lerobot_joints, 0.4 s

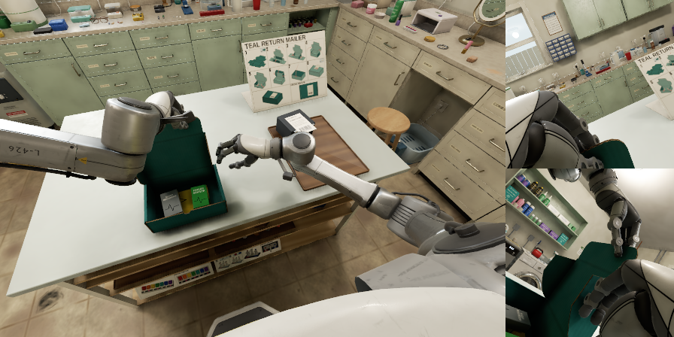R joints 17 41 -31 96 -61 34 102, 571 -92 937, 29 63 -71, 30 65 70, 30, tips 15 28 134, 26 74 136, 7 74 135, -11 44 71. L joints 94 49 -105 128 18 -69 130, 624 3 1075, 32 -27 -91, -94 -1 -33, 0, tips 18 -45 134, 26 -58 136, 6 -58 135, -11 -58 131. Torso joints 758. Base. Head -19 51. Camera 126 -25 1451, 60 -20 -78, -32 -95 0
{"right_j1.pos": 17.3, "right_j2.pos": 41.0, "right_j3.pos": -31.1, "right_j4.pos": 96.2, "right_j5.pos": -61.1, "right_j6.pos": 33.5, "right_j7.pos": 102.4, "right_grip.pos": 29, "right_thumb_x.pos": 14.8, "right_thumb_y.pos": 27.8, "right_thumb_z.pos": 134.0, "right_index_x.pos": 26.0, "right_index_y.pos": 73.6, "right_index_z.pos": 135.8, "right_middle_x.pos": 6.9, "right_middle_y.pos": 74.4, "right_middle_z.pos": 135.2, "right_ring_x.pos": -10.7, "right_ring_y.pos": 43.7, "right_ring_z.pos": 71.3, "left_j1.pos": 94.0, "left_j2.pos": 48.6, "left_j3.pos": -105.1, "left_j4.pos": 127.5, "left_j5.pos": 17.8, "left_j6.pos": -69.3, "left_j7.pos": 130.4, "left_grip.pos": 0, "left_thumb_x.pos": 17.6, "left_thumb_y.pos": -44.8, "left_thumb_z.pos": 133.5, "left_index_x.pos": 26.2, "left_index_y.pos": -57.6, "left_index_z.pos": 136.0, "left_middle_x.pos": 6.0, "left_middle_y.pos": -57.7, "left_middle_z.pos": 135.1, "left_ring_x.pos": -11.2, "left_ring_y.pos": -57.7, "left_ring_z.pos": 131.5, "t1.pos": 758.3, "forward.pos": 0.0, "left.pos": 0.0, "turn_left.pos": 0.0, "pan.pos": -18.8, "tilt.pos": 50.8}

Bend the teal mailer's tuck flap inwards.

{"right_j1.pos": 37.8, "right_j2.pos": 46.3, "right_j3.pos": -43.3, "right_j4.pos": 75.5, "right_j5.pos": -63.3, "right_j6.pos": 54.7, "right_j7.pos": 102.7, "right_grip.pos": 29, "right_thumb_x.pos": 14.8, "right_thumb_y.pos": 28.2, "right_thumb_z.pos": 133.7, "right_index_x.pos": 25.9, "right_index_y.pos": 74.3, "right_index_z.pos": 135.8, "right_middle_x.pos": 6.9, "right_middle_y.pos": 74.3, "right_middle_z.pos": 135.1, "right_ring_x.pos": -10.3, "right_ring_y.pos": 43.2, "right_ring_z.pos": 70.6, "left_j1.pos": 93.6, "left_j2.pos": 48.4, "left_j3.pos": -105.3, "left_j4.pos": 127.2, "left_j5.pos": 17.5, "left_j6.pos": -69.2, "left_j7.pos": 130.6, "left_grip.pos": 0, "left_thumb_x.pos": 16.6, "left_thumb_y.pos": -70.7, "left_thumb_z.pos": 121.5, "left_index_x.pos": 20.9, "left_index_y.pos": -38.6, "left_index_z.pos": 127.0, "left_middle_x.pos": 6.3, "left_middle_y.pos": -48.5, "left_middle_z.pos": 130.9, "left_ring_x.pos": -11.0, "left_ring_y.pos": -51.9, "left_ring_z.pos": 129.1, "t1.pos": 758.0, "forward.pos": 0.0, "left.pos": 0.0, "turn_left.pos": 0.0, "pan.pos": -18.8, "tilt.pos": 50.8}
